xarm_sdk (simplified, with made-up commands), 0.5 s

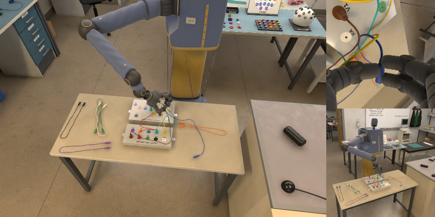R 649 -213 163, -25 62 -74, -66 45 60, 2, tips 0 -13 158, 15 10 159, -15 12 159. Base. Camera 1591 -227 1249, -64 -1 -77, -1 100 0
arm.set_servo_cartesian([649.3, -213.4, 163.5, 140.9, 17.4, -137.8])
arm.set_gripper_position(9)
arm.move_thumb(0.0, -13.1, 157.8)
arm.move_index(15.2, 9.9, 159.3)
arm.move_middle(-15.2, 12.2, 159.5)
base.move(0.0, 0.0, 0.0)

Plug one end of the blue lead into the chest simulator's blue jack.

arm.set_servo_cartesian([619.6, -276.9, 162.2, 122.6, -18.4, -171.8])
arm.set_gripper_position(0)
arm.move_thumb(0.0, 8.4, 141.9)
arm.move_index(15.2, -7.5, 148.5)
arm.move_middle(-15.2, -7.1, 147.8)
base.move(0.0, -0.1, 0.0)
